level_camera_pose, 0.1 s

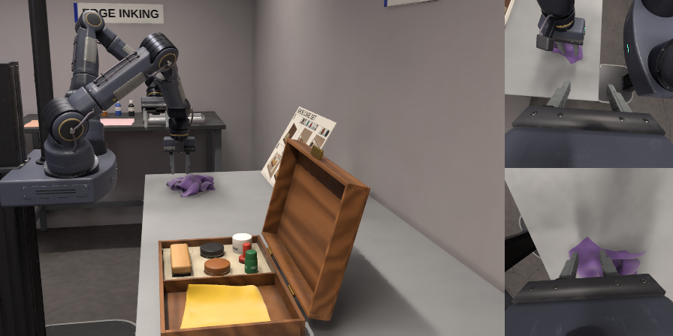R -257 461 1850, 0 100 0, 99 0 12, 40. L -364 324 2002, 12 77 -63, -98 0 -18, 69. Base. Camera 1366, 0 24 97, 100 -1 0
R436615713500600500599500512040 L409581751512577437402500482069 B500500500

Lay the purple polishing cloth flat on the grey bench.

R436621712500600500599500515040
